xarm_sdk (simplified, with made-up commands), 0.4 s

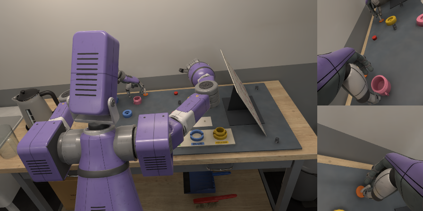R 698 -400 64, 0 0 -100, 86 -51 0, 11, tips 15 33 125, 24 59 126, 6 60 126, -10 40 66. L 673 -12 77, 0 0 -100, -49 87 0, 54, tips 15 -12 125, 24 -81 126, 6 -82 126, -10 -40 66. Base. Camera -505 -285 855, 80 10 -59, 3 -99 -12
right.set_servo_cartesian([698.4, -400.5, 64.0, 179.9, 0.1, 59.6])
right.set_gripper_position(98)
right.move_thumb(15.3, 33.5, 124.8)
right.move_index(24.1, 58.7, 125.8)
right.move_middle(6.1, 60.4, 126.0)
right.move_ring(-10.0, 40.1, 66.1)
left.set_servo_cartesian([673.4, -11.9, 76.6, -179.8, 0.0, -150.9])
left.set_gripper_position(481)
left.move_thumb(15.0, -12.2, 124.6)
left.move_index(24.0, -81.4, 125.5)
left.move_middle(6.0, -81.6, 125.5)
left.move_ring(-10.0, -40.0, 65.8)
base.move(0.0, 0.0, 0.0)

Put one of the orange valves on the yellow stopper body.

right.set_servo_cartesian([698.2, -400.3, 62.1, 179.9, 0.1, 59.6])
right.set_gripper_position(4)
right.move_thumb(15.3, 41.9, 124.2)
right.move_index(23.7, 51.1, 125.8)
right.move_middle(6.1, 51.3, 125.3)
right.move_ring(-10.0, 40.7, 65.8)
left.set_servo_cartesian([673.3, -11.8, 76.6, -179.8, 0.0, -150.9])
left.set_gripper_position(482)
left.move_thumb(15.4, -12.2, 124.6)
left.move_index(24.0, -81.8, 125.5)
left.move_middle(6.0, -81.7, 125.5)
left.move_ring(-10.0, -40.0, 65.6)
base.move(-0.2, -0.2, 0.0)
